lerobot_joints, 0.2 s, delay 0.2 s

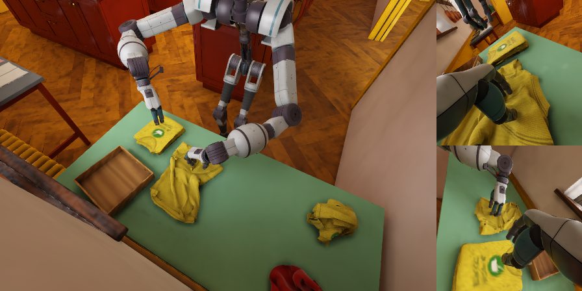R joints 85 52 -64 110 74 -62 3, 699 -142 178, 1 0 -100, 64 77 1, 40, tips 21 28 154, 30 88 154, 6 88 154. L joints 69 31 -44 78 83 -81 -62, 764 133 25, 0 0 -100, 0 100 0, 42, tips 22 -26 153, 30 -88 155, 6 -89 154. Torso joints 485. Base. Camera 1206 466 974, -51 -26 -82, -48 88 2
{"right_j1.pos": 84.6, "right_j2.pos": 52.5, "right_j3.pos": -63.6, "right_j4.pos": 110.2, "right_j5.pos": 73.6, "right_j6.pos": -61.8, "right_j7.pos": 2.9, "right_grip.pos": 33, "right_thumb_x.pos": 21.2, "right_thumb_y.pos": 27.9, "right_thumb_z.pos": 153.5, "right_index_x.pos": 29.9, "right_index_y.pos": 88.0, "right_index_z.pos": 154.3, "right_middle_x.pos": 5.7, "right_middle_y.pos": 88.0, "right_middle_z.pos": 154.5, "left_j1.pos": 69.2, "left_j2.pos": 30.9, "left_j3.pos": -43.7, "left_j4.pos": 77.9, "left_j5.pos": 82.6, "left_j6.pos": -80.5, "left_j7.pos": -61.5, "left_grip.pos": 36, "left_thumb_x.pos": 21.5, "left_thumb_y.pos": -25.8, "left_thumb_z.pos": 153.1, "left_index_x.pos": 29.9, "left_index_y.pos": -87.6, "left_index_z.pos": 154.7, "left_middle_x.pos": 5.8, "left_middle_y.pos": -89.4, "left_middle_z.pos": 154.2, "t1.pos": 485.1, "forward.pos": 0.0, "left.pos": 0.0, "turn_left.pos": 0.0}

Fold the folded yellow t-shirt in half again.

{"right_j1.pos": 84.6, "right_j2.pos": 52.4, "right_j3.pos": -63.6, "right_j4.pos": 110.2, "right_j5.pos": 73.6, "right_j6.pos": -61.8, "right_j7.pos": 2.9, "right_grip.pos": 33, "right_thumb_x.pos": 21.2, "right_thumb_y.pos": 28.2, "right_thumb_z.pos": 152.7, "right_index_x.pos": 29.8, "right_index_y.pos": 88.5, "right_index_z.pos": 154.7, "right_middle_x.pos": 5.8, "right_middle_y.pos": 88.1, "right_middle_z.pos": 154.4, "left_j1.pos": 69.1, "left_j2.pos": 31.2, "left_j3.pos": -43.5, "left_j4.pos": 77.9, "left_j5.pos": 82.9, "left_j6.pos": -80.7, "left_j7.pos": -61.9, "left_grip.pos": 25, "left_thumb_x.pos": 21.6, "left_thumb_y.pos": -30.9, "left_thumb_z.pos": 153.1, "left_index_x.pos": 29.9, "left_index_y.pos": -78.5, "left_index_z.pos": 154.8, "left_middle_x.pos": 5.9, "left_middle_y.pos": -82.9, "left_middle_z.pos": 154.2, "t1.pos": 485.1, "forward.pos": 0.0, "left.pos": 0.0, "turn_left.pos": 0.0}
